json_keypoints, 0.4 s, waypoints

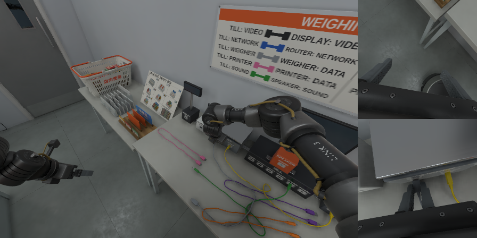R 651 -227 44, 34 -34 -88, -70 -71 0, 16. L 412 425 138, 42 -8 -91, -17 -98 0, 110. Base. Head 0 42. Camera 131 2 683, 74 0 -67, 0 -100 0
{"right": {"points": [609.7, -186.3, 149.5, 663.6, -214.3, 44.4, 638.4, -239.9, 44.4]}, "left": {"points": [362.4, 434.0, 246.4, 401.1, 360.8, 137.9, 423.5, 488.9, 137.5]}, "base": [0.0, 0.0, 0.000], "head": [0.000, 0.737]}

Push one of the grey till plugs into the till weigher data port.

{"right": {"points": [618.8, -195.5, 148.1, 668.8, -230.4, 44.2, 654.7, -244.6, 44.1]}, "left": {"points": [364.0, 432.5, 246.4, 402.6, 359.6, 137.7, 425.0, 487.6, 137.5]}, "base": [0.2, 0.0, 0.000]}
